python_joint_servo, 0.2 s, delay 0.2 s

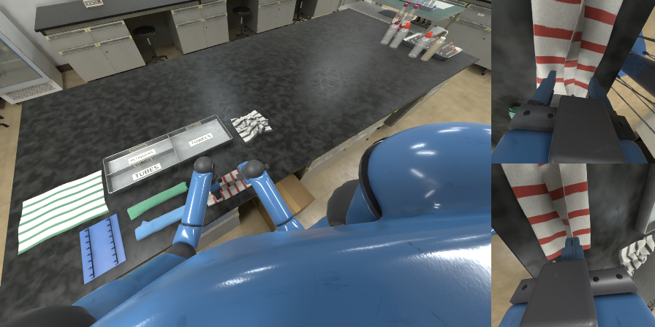R joints -10 -10 117 0 -83 -89, 457 -149 835, 41 7 -91, 90 15 42, 2. L joints -29 11 94 3 -109 -51, 429 5 818, -9 -1 -100, -98 -16 9, 64. Torso joints 680. Base. Head -21 59. Camera 94 -25 1590, 48 -19 -86, -36 -93 0
right.servo_j([-0.176, -0.170, 2.041, -0.002, -1.442, -1.562])
right.gripper.move(0.002)
left.servo_j([-0.514, 0.194, 1.634, 0.059, -1.897, -0.882])
left.gripper.move(0.064)
torso.move(0.680)
base.move(0.000, 0.000, 0.000)
head.move(-0.372, 1.030)

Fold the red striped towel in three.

right.servo_j([-0.176, -0.170, 2.041, -0.002, -1.440, -1.562])
right.gripper.move(0.000)
left.servo_j([-0.495, 0.200, 1.599, 0.083, -1.900, -0.894])
left.gripper.move(0.060)
